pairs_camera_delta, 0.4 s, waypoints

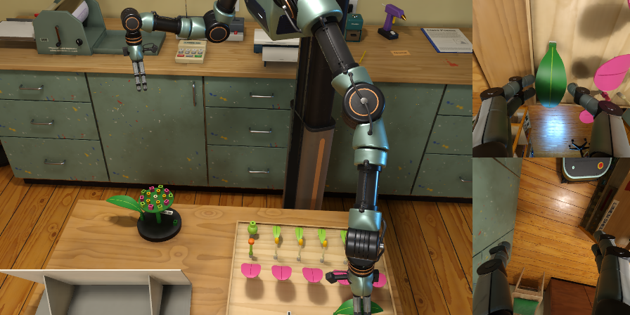R -377 -310 1781, 0 78 62, 28 60 -75, 126, tips 0 -75 146, 12 74 147, -12 74 147. L 316 378 1173, 13 78 61, 9 -62 78, 50, tips 0 34 145, 12 -33 147, -12 -33 147. Base. Camera 1111, 0 -78 -62

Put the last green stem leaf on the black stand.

R: position x=+0 y=+0 z=+0 rotation rx=-0.1 ry=+0.0 rz=+0.0 | L: grip=-21 thumb thumb_x=+0 thumb_y=-9 thumb_z=-1 index index_x=+0 index_y=+7 index_z=-1 middle middle_x=+0 middle_y=+6 middle_z=-1 | base forward=+0 left=+0 turn_left=+0.0
